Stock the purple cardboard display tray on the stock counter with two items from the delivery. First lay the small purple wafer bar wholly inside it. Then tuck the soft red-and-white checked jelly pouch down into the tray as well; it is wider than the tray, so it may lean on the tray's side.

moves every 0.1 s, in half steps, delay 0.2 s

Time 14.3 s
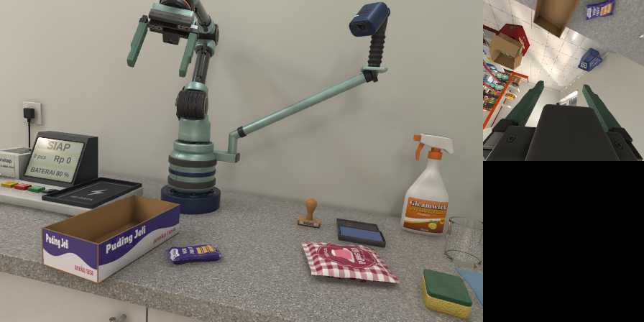C510 R463491403494577436599511504080

hold
R503508501502496503500
R505520501504490507500
R512540500510480513500
R518560499516470519500
R523576500519458524500
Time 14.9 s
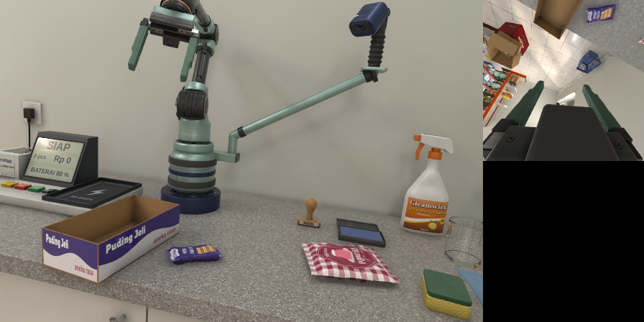C510 R464496403495578438598515512080

R527586503521452527500
R527592503522448526500
R529594502521448525500
R529592502520446523500
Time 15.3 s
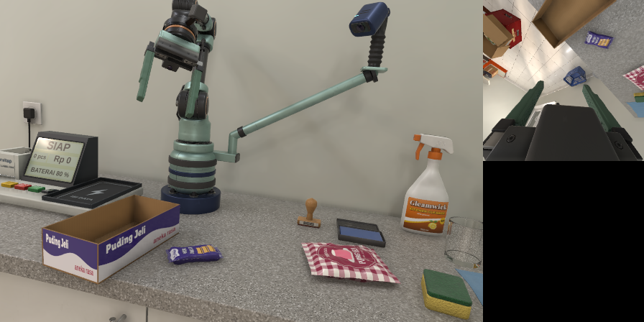C510 R469513403499586449584528546080

R530592503520446523500
R527592503521444520500
R527592503521444520500
R527592503520442518500
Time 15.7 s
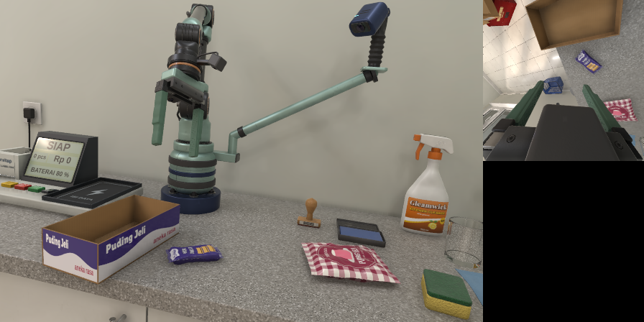C510 R474533404502593463555530578080

R527592503519442517500
R525592504518442515500
R525592504519442512500
R523588503518446511500
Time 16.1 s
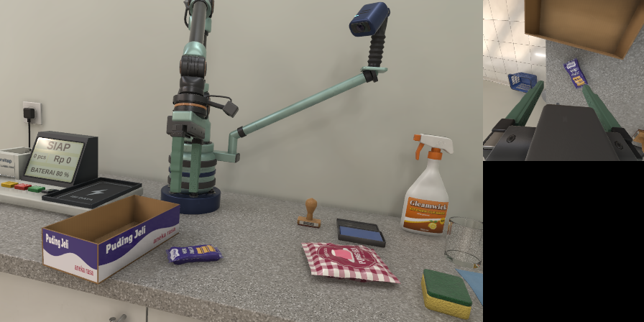C510 R479552405502598478514521597080

R518578503517452509500
R513564502510464506500
R507548500506480503500
R504530500
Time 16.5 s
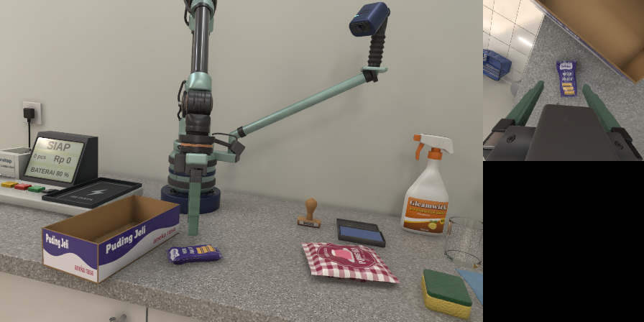C510 R482567406501599490481510598080

R503512501500498500500
hold
hold
R500500500
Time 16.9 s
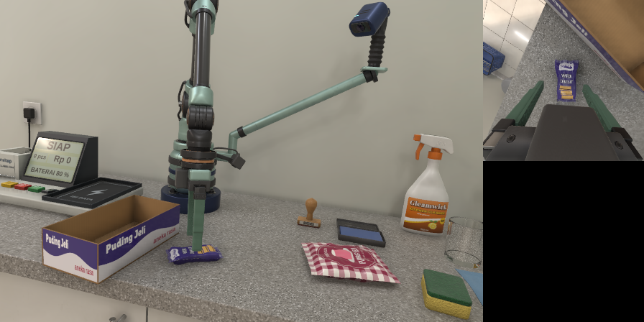C510 R483573406501600492476509597080

R500508500
R503518501
R504526502500498500500
R505530504
R505528504
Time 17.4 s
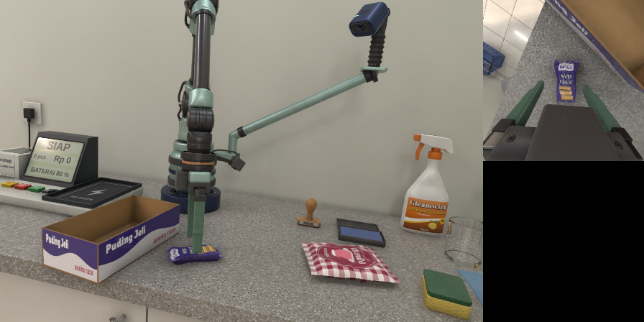C510 R483574406501600492476509597080

R505522504
R504512502
R500504500
hold
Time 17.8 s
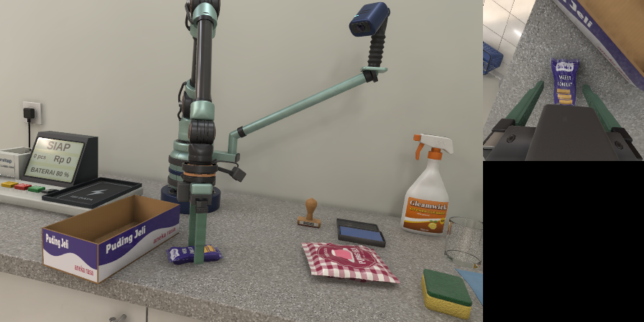C510 R484580407501600492475508596080

R500500500500498500460
R500500500500498500460
R500500500500500500460
R500500500500500500464
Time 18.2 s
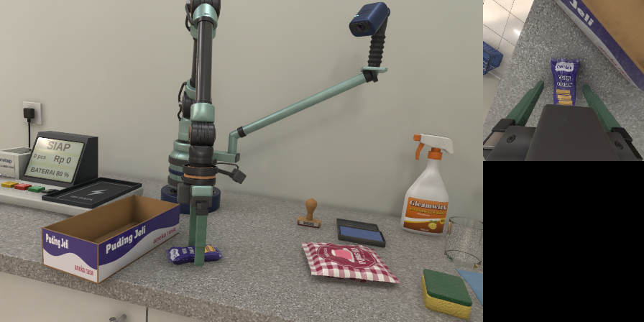C510 R484580407501600492474509596060

R500500500500500500500
hold
hold
hold
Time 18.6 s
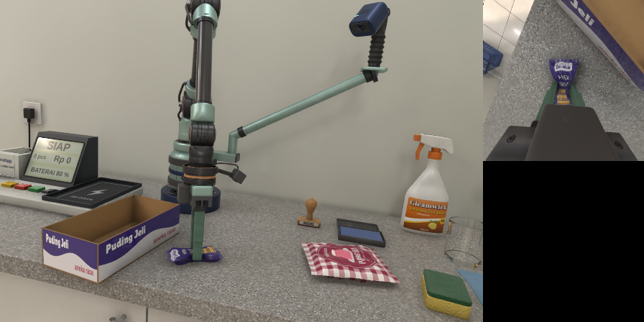C510 R484580407501600491474509596025

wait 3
R500486500
R500472500500498500500
R498458501500490500500
R495448503499480503500
R491444505499472503500
